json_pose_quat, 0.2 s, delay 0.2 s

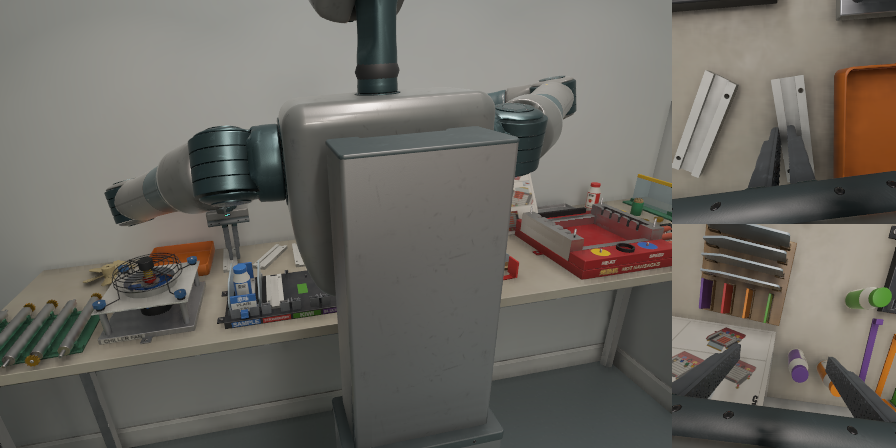R 604 -300 169, 0 0 -100, 0 100 0, 128. L 683 324 19, 0 0 -100, -7 100 0, 11. Base. Camera -562 174 601, 91 -14 -38, -18 -98 -6
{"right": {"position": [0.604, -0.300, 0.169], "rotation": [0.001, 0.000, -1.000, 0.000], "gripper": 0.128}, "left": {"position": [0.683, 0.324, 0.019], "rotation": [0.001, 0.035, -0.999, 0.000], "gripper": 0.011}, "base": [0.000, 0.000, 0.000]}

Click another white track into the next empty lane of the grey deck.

{"left": {"position": [0.668, 0.312, 0.069], "rotation": [0.001, 0.032, -0.999, 0.000], "gripper": 0.000}}
